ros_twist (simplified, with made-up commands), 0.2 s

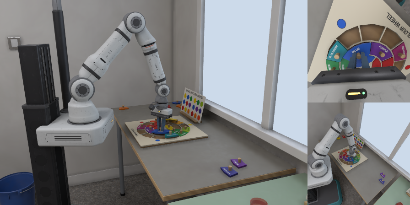R 431 165 44, -5 2 -100, -86 51 6, 13. Base. Camera 482 -1238 575, -6 96 -26, 100 6 -2

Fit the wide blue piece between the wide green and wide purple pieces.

twist: {linear: {x: 0.004, y: 0.000, z: -0.017}, angular: {x: 0.00, y: 0.00, z: 0.00}}
gripper: {position: 0.000}
cmd_vel: {linear: {x: 0.000, y: 0.000}, angular: {z: 0.00}}
